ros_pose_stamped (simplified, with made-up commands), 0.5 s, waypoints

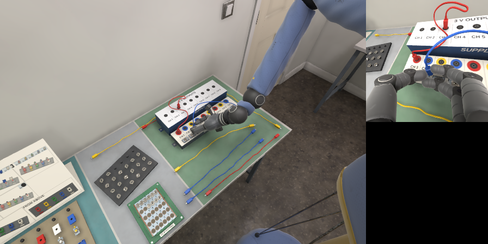R 589 -492 83, 70 -15 -70, -46 -84 -28, 0, tips 0 -11 160, 15 16 162, -15 0 156. Base. Camera 494 119 921, 15 -60 -79, -98 -20 -4
pose: {position: {x: 0.5889, y: -0.4924, z: 0.0826}, orientation: {x: -0.878, y: 0.278, z: -0.388, w: 0.037}}
gripper: {position: 0.0000}
thumb: {thumb_x: 0.0000, thumb_y: -0.0112, thumb_z: 0.1596}
index: {index_x: 0.0152, index_y: 0.0163, index_z: 0.1623}
middle: {middle_x: -0.0152, middle_y: -0.0002, middle_z: 0.1562}
base: {forward: 0.0000, left: 0.0000, turn_left: 0.000}

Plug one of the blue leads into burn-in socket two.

pose: {position: {x: 0.6181, y: -0.5001, z: 0.0826}, orientation: {x: -0.878, y: 0.278, z: -0.388, w: 0.037}}
thumb: {thumb_x: 0.0000, thumb_y: 0.0077, thumb_z: 0.1472}
index: {index_x: 0.0152, index_y: -0.0107, index_z: 0.1443}
middle: {middle_x: -0.0152, middle_y: -0.0079, middle_z: 0.1506}
